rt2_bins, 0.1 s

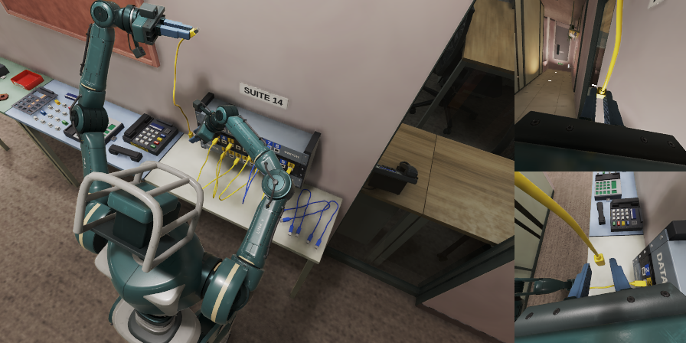R 473 172 1089, -8 66 -75, 98 18 6, 34. L 475 135 1504, 30 -95 -11, 95 30 1, 14. Base. Camera -128 -345 1929, 54 23 -81, 44 -90 4

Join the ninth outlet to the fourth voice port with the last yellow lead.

0 128 130 128 128 128 128 177 128 128 128 128 128 128 255 128 128 128
